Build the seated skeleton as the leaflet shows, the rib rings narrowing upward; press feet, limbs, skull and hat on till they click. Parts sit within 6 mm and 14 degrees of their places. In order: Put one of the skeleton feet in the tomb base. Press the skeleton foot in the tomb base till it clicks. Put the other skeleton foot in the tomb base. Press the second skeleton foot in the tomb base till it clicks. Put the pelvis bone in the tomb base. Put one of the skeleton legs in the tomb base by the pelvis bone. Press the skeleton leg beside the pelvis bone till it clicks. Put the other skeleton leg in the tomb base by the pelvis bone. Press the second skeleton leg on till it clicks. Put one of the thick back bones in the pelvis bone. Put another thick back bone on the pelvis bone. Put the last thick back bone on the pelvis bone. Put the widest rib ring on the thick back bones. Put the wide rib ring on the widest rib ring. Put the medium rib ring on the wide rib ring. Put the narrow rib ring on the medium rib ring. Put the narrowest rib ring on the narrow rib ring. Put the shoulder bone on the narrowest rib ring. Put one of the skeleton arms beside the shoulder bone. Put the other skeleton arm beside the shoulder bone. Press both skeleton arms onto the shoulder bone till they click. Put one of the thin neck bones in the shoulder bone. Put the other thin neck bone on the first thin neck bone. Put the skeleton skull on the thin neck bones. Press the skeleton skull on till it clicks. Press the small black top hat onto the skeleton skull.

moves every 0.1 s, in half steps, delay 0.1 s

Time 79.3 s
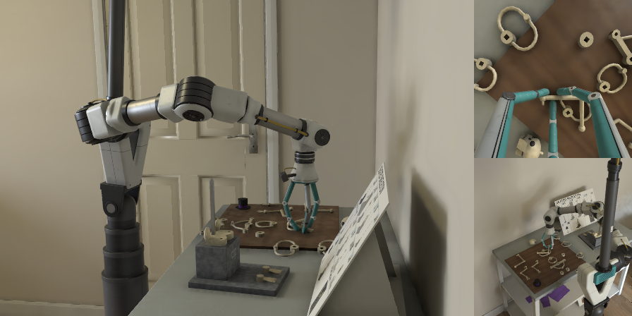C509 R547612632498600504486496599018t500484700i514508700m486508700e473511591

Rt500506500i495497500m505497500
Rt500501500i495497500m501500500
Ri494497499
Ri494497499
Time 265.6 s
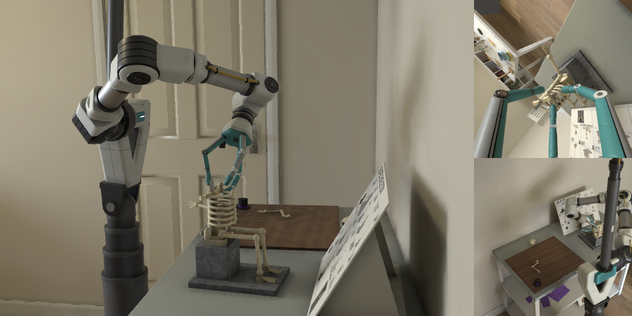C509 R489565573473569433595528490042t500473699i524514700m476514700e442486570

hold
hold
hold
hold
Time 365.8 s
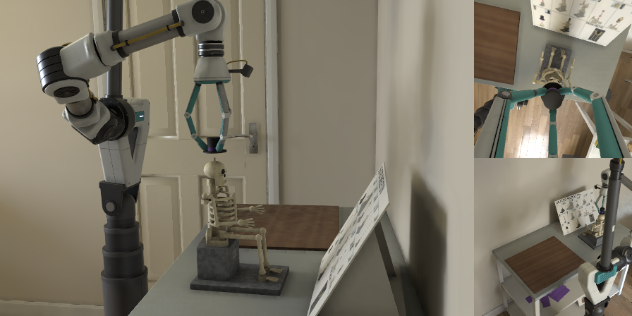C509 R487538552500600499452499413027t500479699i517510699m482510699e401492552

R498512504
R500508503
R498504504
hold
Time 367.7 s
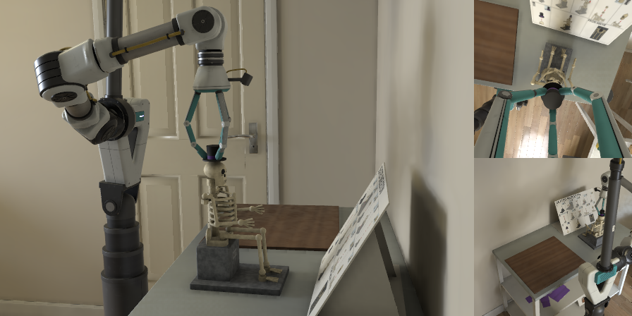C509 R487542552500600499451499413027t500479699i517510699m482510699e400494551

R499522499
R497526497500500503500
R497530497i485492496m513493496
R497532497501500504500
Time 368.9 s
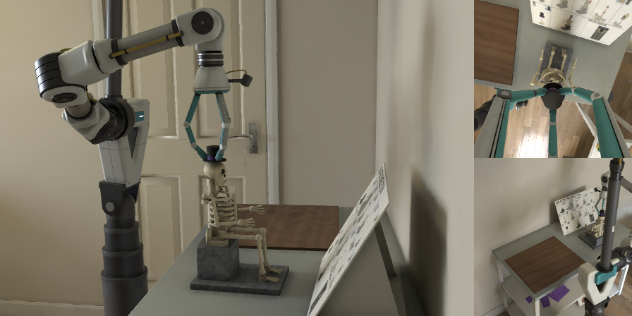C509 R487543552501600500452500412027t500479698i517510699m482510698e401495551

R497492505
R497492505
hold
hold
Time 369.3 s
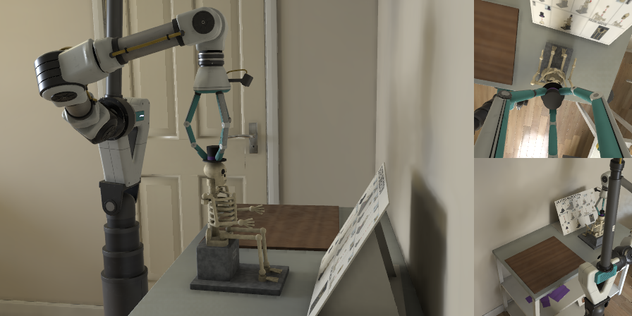C509 R487542552500600500452500412027t500479699i517510699m482510699e401494551

Rt500506499i493496498m507496498
Rt500499500i499500500m500499500
Ri501500500m499500500
Rt500498500i501501500m499501500
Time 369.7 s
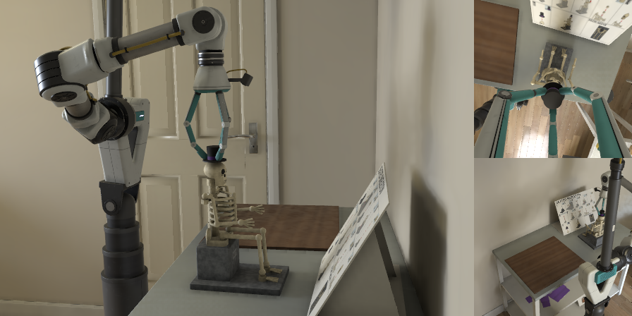C509 R487542552500600500452500412030t500478699i518511700m482510699e400494551

Rt500498500i501501500m498501500
Rt500497500i501501499m498502500
Rt500491500i509505499m492504500
Rt500493500m493504500
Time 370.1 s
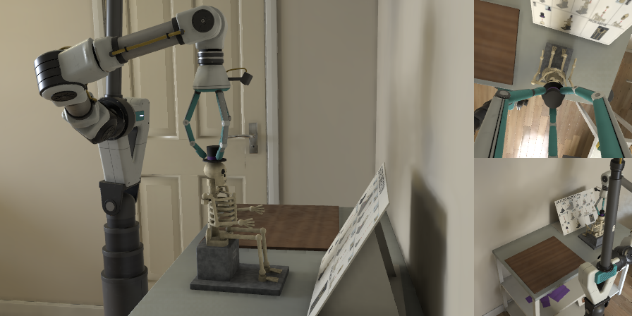C509 R487542552500600500452500412035t500475699i520512700m479512699e401494552

hold
Rt500499500i502501500m498502500
Rm499501500
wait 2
R497472503t500493500i505503500m494503500
R498444504t500488500i510505500m489506500
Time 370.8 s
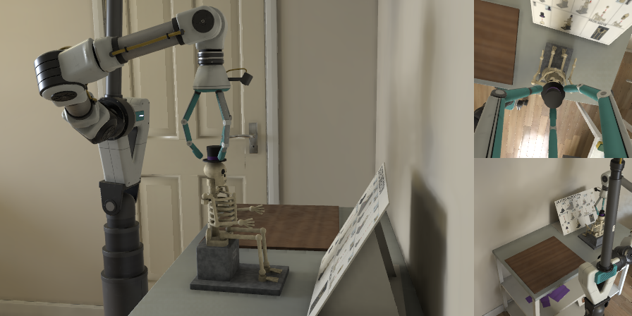C509 R487542552500600500452500412051t500468699i528517699m472516699e401494552

R498410515t500487500i511506500m489507500
R495398534e514456522
R490416570m497502500e507460520
R485446604e499470514
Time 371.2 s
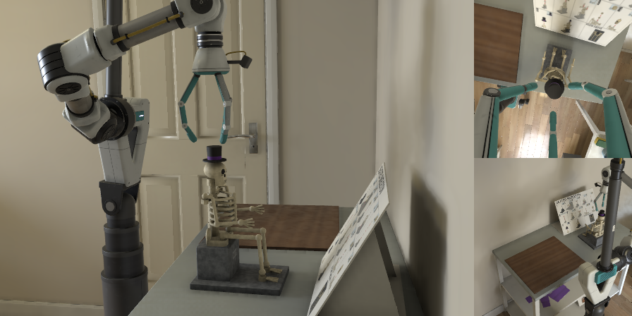C509 R486530554500600500452500412077t500455699i539523699m461523699e403489554

R484470627
R482482633
R483488629
R483490619e505482512
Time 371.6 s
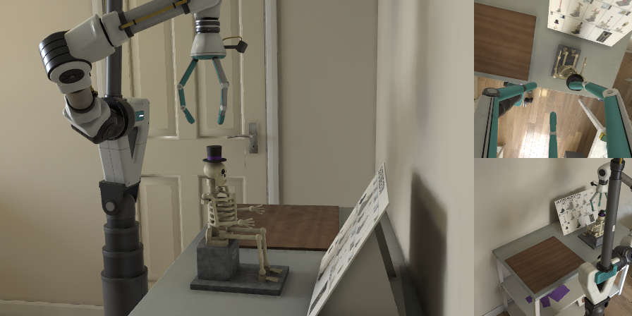C509 R484523573500600499452499412079t500454699i540523699m460523699e403483557

R486492595
R488492572
R495494542
R497496521
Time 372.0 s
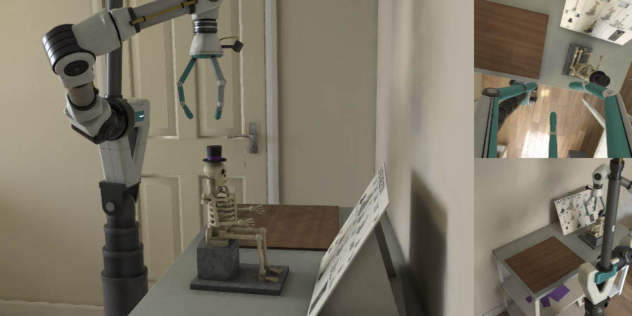C509 R482521590500600499452499412079t500454699i540523699m460523699e405480559

hold
hold
hold
hold
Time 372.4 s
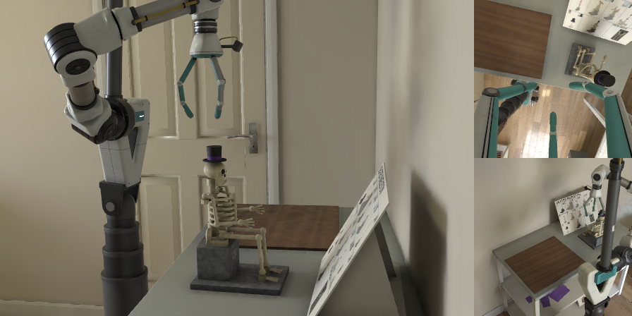C509 R482521593500600500452500412079t500454699i540523699m460523699e405479559

hold
R499498501
hold
hold
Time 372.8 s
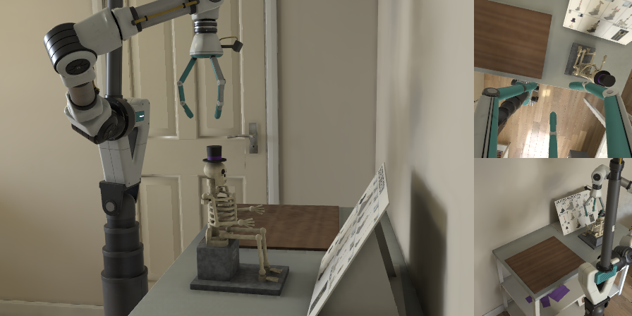C509 R482521593500600500452500412079t500454699i540523699m460523699e405479559

hold
hold
hold
hold
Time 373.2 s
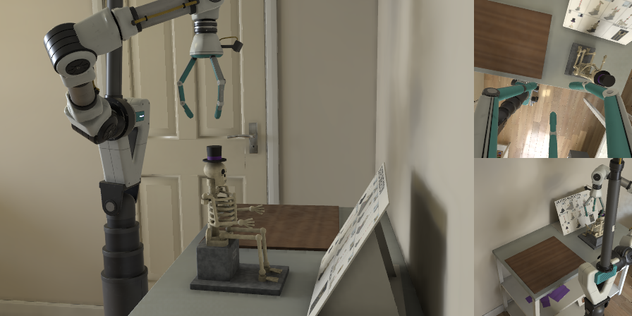C509 R482521592500600500452500412079t500454699i540523699m460523699e405479559

done
